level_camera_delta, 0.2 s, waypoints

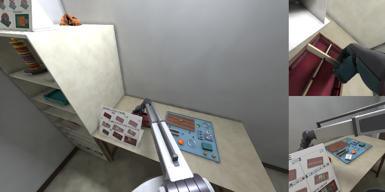R -63 876 751, 6 100 -3, -93 6 37, 0, tips 18 40 103, 20 53 103, 7 33 70, -8 29 64, -17 31 56. Base. Camera 934, 0 63 78, 100 0 0

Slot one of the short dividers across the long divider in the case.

R499502501t503518487i503488491m500500501r500499499l501500501 B500500500
